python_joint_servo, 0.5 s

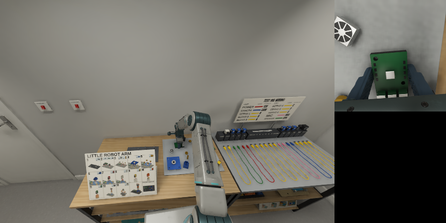R joints 13 67 14 77 -21 39 -80, 663 -45 22, 0 0 -100, 100 -1 0, 55. Torso joints 589. Base. Camera 11 139 858, 81 -10 -57, -12 -99 0
arm.servo_j([0.222, 1.166, 0.244, 1.338, -0.360, 0.683, -1.402])
arm.gripper.move(0.055)
torso.move(0.589)
base.move(0.000, 0.000, 0.000)

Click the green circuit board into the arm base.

arm.servo_j([0.174, 1.039, 0.220, 1.398, -0.291, 0.738, -1.228])
arm.gripper.move(0.045)
